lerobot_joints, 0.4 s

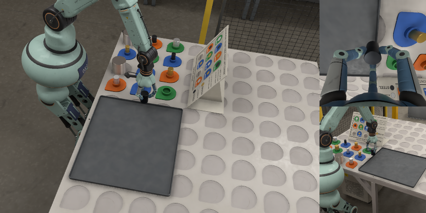R joints 18 35 111 4 28 -84, 423 -147 85, -1 -1 -100, 47 88 -1, 33, tips 0 -24 146, 21 12 146, -21 13 146. Torso joints 278. Base. Camera 595 -1305 1292, -5 67 -74, 98 16 7
{"j1.pos": 17.9, "j2.pos": 34.7, "j3.pos": 110.5, "j4.pos": 4.3, "j5.pos": 27.7, "j6.pos": -83.7, "grip.pos": 23, "thumb_x.pos": 0.0, "thumb_y.pos": -24.4, "thumb_z.pos": 145.7, "index_x.pos": 20.9, "index_y.pos": 12.2, "index_z.pos": 145.8, "middle_x.pos": -21.0, "middle_y.pos": 12.8, "middle_z.pos": 146.0, "t1.pos": 278.0, "forward.pos": 0.0, "left.pos": 0.0, "turn_left.pos": 0.0}

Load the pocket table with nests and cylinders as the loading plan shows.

{"j1.pos": 7.0, "j2.pos": 38.2, "j3.pos": 100.2, "j4.pos": 1.5, "j5.pos": 33.8, "j6.pos": -69.9, "grip.pos": 13, "thumb_x.pos": 0.0, "thumb_y.pos": 1.0, "thumb_z.pos": 133.1, "index_x.pos": -8.8, "index_y.pos": -5.1, "index_z.pos": 125.9, "middle_x.pos": 9.9, "middle_y.pos": -6.3, "middle_z.pos": 125.0, "t1.pos": 278.1, "forward.pos": 0.0, "left.pos": 0.0, "turn_left.pos": 0.0}
